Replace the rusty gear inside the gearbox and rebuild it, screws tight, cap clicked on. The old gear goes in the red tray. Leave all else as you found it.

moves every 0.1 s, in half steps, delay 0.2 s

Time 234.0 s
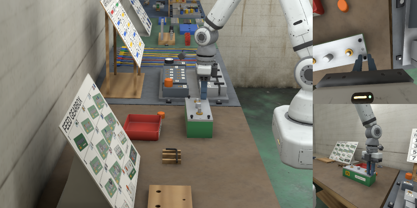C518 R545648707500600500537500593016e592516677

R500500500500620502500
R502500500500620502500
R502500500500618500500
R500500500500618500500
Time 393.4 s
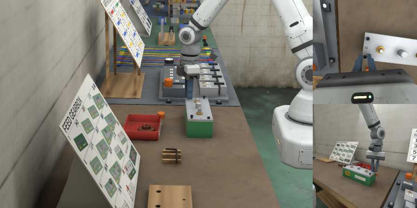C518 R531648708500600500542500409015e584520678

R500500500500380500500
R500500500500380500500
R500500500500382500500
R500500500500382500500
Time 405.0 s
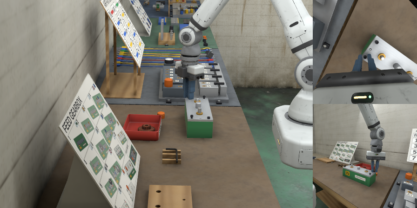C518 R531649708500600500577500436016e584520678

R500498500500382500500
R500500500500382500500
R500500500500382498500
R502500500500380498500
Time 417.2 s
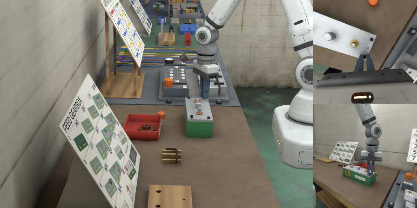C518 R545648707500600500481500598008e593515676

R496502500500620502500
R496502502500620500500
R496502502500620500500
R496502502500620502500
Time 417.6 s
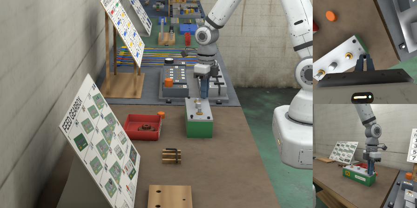C518 R545648707501600500565499576008e592516677

R498502502500618502500
R498502502502618502500
R498502502502620500500
R498502502500620500500
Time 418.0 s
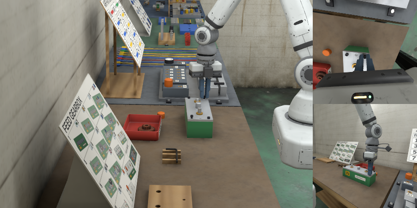C518 R545648707500600500600500497008e592516677

R498502502500620502500
R498502502500620500500
R500502502500620500500
R500502502502618500500
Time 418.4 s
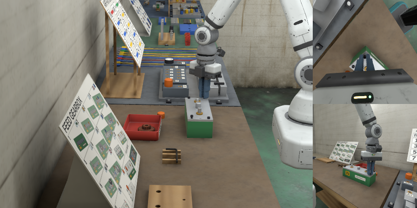C518 R545648707500600499560499420008e592516677

R500502502502618500500
R500502500500612500500
R500502500500570500500
R500502500500524500500
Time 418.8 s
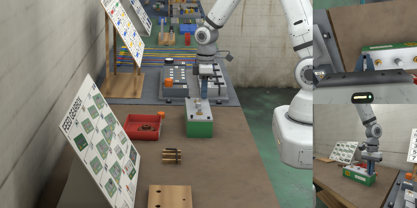C518 R545648707500600500477500403008e592516677

hold
hold
R500502500500450500510
R500502500500400500508
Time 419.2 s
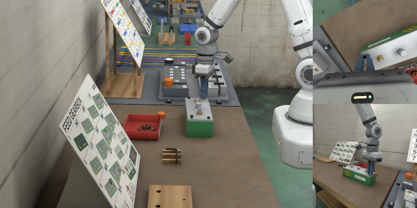C518 R545648707500600500466500406008e592516677

R500502500500382500500
R500502500500380500500
R500500500500380500500
R500498500500382500500
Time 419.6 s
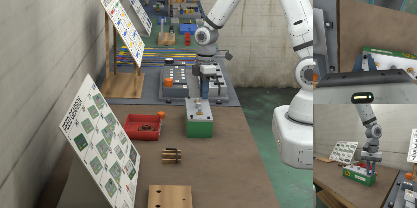C518 R545648707500600500545500411016e592516677

R500498500500382500500
R500500500500380500500
R500500500500380500500
R500500500500382500500
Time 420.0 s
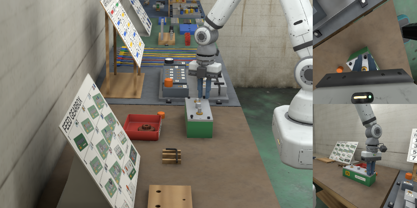C518 R545648707500600500598500480016e592516677

R500500500500382500500
R500500500500382500500
R500498500500382500500
R502498500500382500500
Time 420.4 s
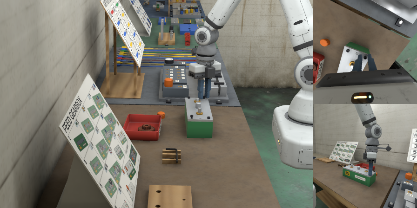C518 R545648707500600500577500564016e592516677

R502500500500382500500
R500500500500380500500
R498500500500380500500
R500500500502382500500
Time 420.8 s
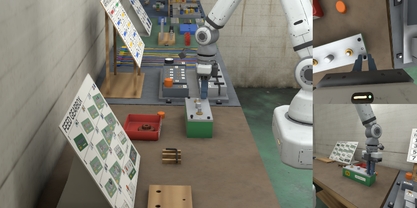C518 R545648707500600500498500600016e592516677

R500500500502382500500
R500498500500382500500
R500498500500382500500
R500500500500380500500
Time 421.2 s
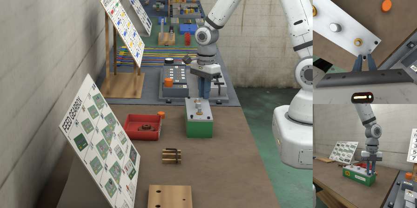C518 R545648707500600500421500561016e592516677

R500500500500380500500
R500500500500382500500
R502500500502382500500
R502500500502398500484
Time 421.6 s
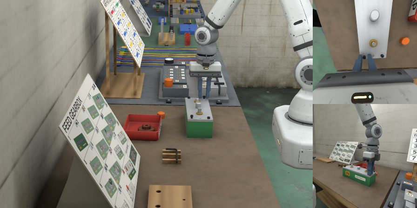C518 R545648707500600500403500476016e592516677

R500498500500480500500
R498500500500570500500
R500500500500612500500
R498500500500620500500
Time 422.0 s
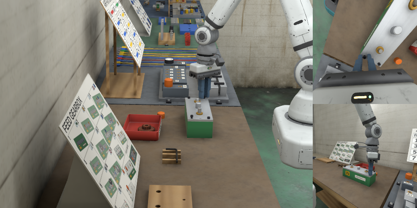C518 R545648707500600500408500460009e592516677

R498500500500620500500
R498500500500620502500
R498500500500620502500
R498500500500620502500
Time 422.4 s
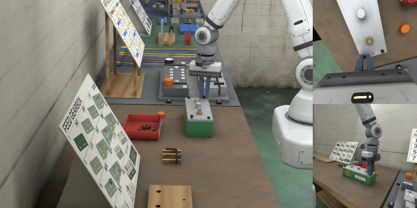C518 R545648707500600500411500546008e592516677

R498500500500620500500
R496500500500620500500
R496500500500620502500
R496500500500620502500
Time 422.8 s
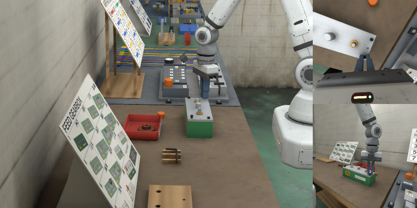C518 R545648707501600500481500598008e592516677

R496500500500618502500
R496500502500618500500
R496500502500620500500
R496500502500620502500
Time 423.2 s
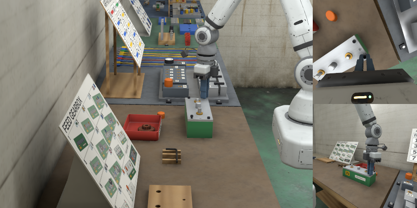C518 R545648707501600500565500576008e592516677

R498500502502620502500
R498500502502620500500
R498500502500620500500
R498500502500620502500
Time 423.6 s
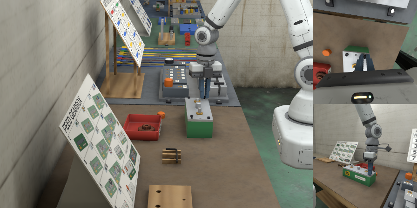C518 R545648707501600500600499497008e592516677

R498500502502620500500
R498500502502618500500
R500500502500618500500
R500500502500618502500
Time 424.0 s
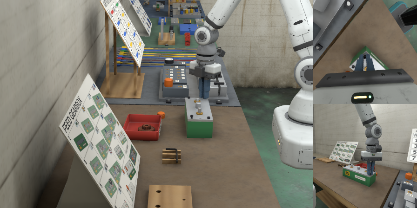C518 R545648707501600500560500420008e592516677

R500500502502618500500
R500500502500612500500
R500500500500570500500
hold
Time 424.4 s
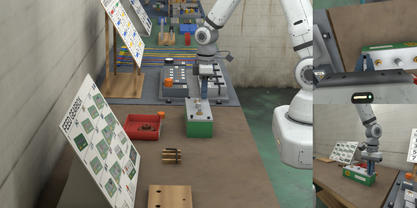C518 R545648707500600499477500403008e592516677

hold
R500500500500500500500
R500500500500492500510
R500500500500452500508
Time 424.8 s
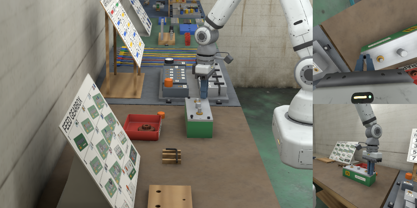C518 R545648707500600500467500406008e592516677

R500500500500406500500
R500500500500384500500
R500500500500382500500
R500500500500382500500
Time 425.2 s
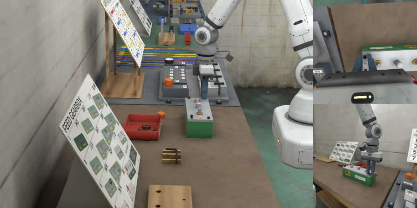C518 R545648707500600500524500403016e592516677

R500500500500382500500
R500500500500382500500
R500500500500380500500
R500498500500380500500
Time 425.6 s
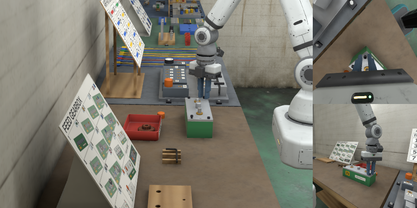C518 R545648707500600500591500458016e592516677

R500498500500382500500
R500500500500382500500
R500500500500382500500
R500500500500382500500
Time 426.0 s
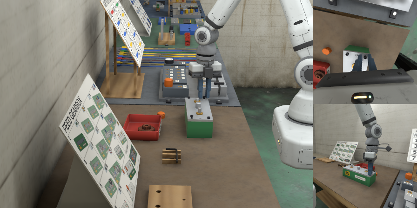C518 R545648707500600500589500545016e592516677

R502500500500382500500
R502500500500380500500
R500500500500380500500
R500500500500382500500
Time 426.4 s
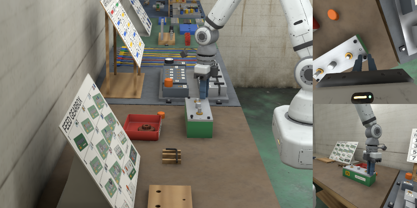C518 R545648707500600500520500598016e592516677

R500500500502382500500
R500498500502382500500
R500498500500382500500
R500500500500380500500
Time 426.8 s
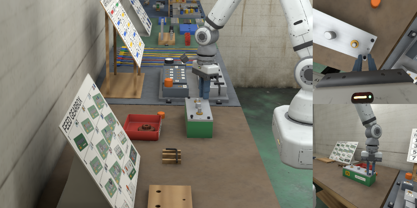C518 R545648707500600500436500577016e592516677

R500500500500380500500
R500500500500382500500
R500500500500382500500
R500500500500382500500
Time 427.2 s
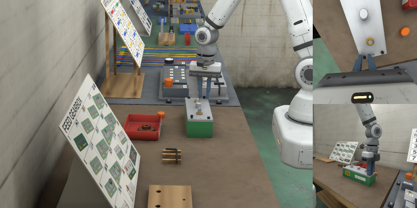C518 R545648707500600500400500498016e592516677

R500500500500398500484
R500500500500480500500
R500500500500570500500
R500500500500612500500
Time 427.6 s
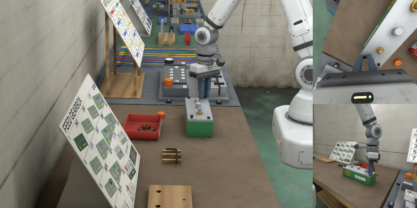C518 R545648707500600500418500443009e592516677

R498500500500620500500
R498500500500620500500
R498500500500618500500
R498500500500618500500
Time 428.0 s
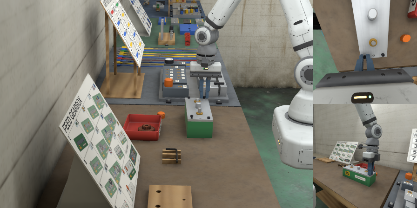C518 R545648707500600500403500526009e592516677

R498500500502620500500
R498500500502620500500
R496500500500620502500
R496500500500620502500
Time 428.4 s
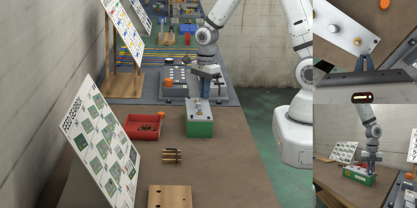C518 R545648707501600500460500592009e592516677

R496500500500618502500
R496500500500618500500
R496500502500620500500
R496500502500620502500
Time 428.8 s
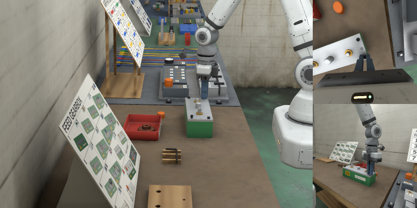C518 R545648707501600500546500589009e592516677

R496500502502618502500
R498500502502618502500
R498500502500620502500
R498500502500620502500
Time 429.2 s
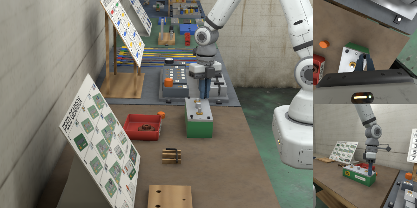C518 R545648707501600500598499519009e592516677

R498500502500618500500
R498500502500618500500
R498500502500620500500
R500500502502620500500
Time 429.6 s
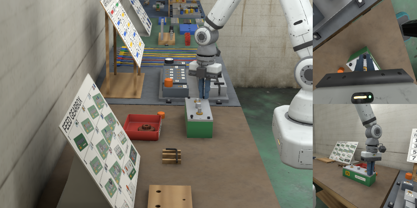C518 R545648707500600499576499435009e592516677

R500500502502618500500
R500500502500618500500
R500500500500610500500
R500500500500568500500
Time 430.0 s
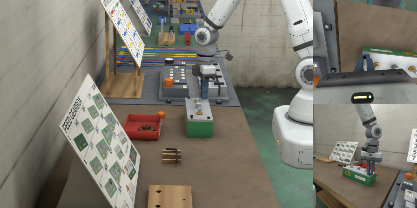C518 R545648707500600500496500400009e592516677

R500498500500524500500
hold
hold
hold
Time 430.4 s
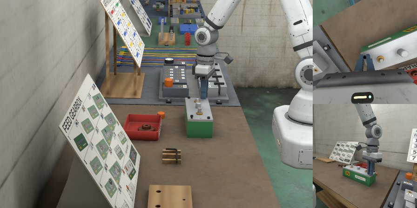C518 R545648707500600500467500406009e592516677

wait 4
R500496500500450500510
R500496500500402500507
R500498500500384500500
R500500500500382500500
R500500500500380500500
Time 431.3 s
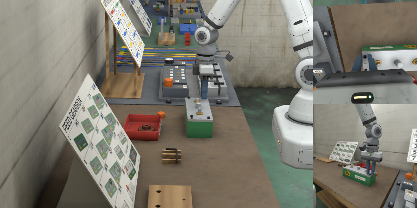C518 R545648707500600500524500403017e592516677

R502500500500380500500
R502500500500382500500
R500500500500382500500
R500500500500382500500
